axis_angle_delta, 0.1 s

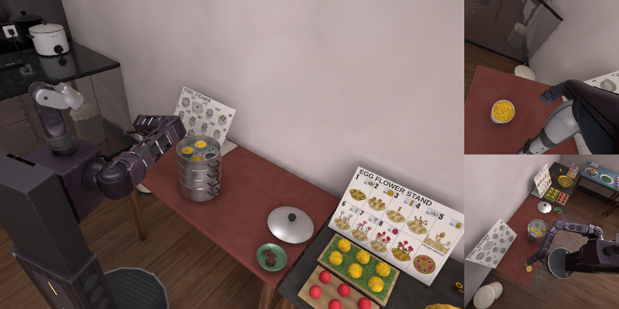R 545 124 162, 0 -1 -100, 80 60 0, 78, tips 13 -6 105, 20 84 106, 6 85 105, -8 34 55, -18 33 50. Base. Camera -407 -723 1044, 74 28 -61, 39 -92 4

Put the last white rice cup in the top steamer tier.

position: 0.5 3.2 -3.7; rotation: 0.01 -0.04 1.00 2.8; gripper: 7.8; thumb: 0.0 0.0 0.0; index: -0.1 0.0 0.0; middle: 0.0 0.1 0.0; ring: 0.0 0.0 0.0; little: 0.0 0.0 0.0
base: 0.0 0.0 0.0
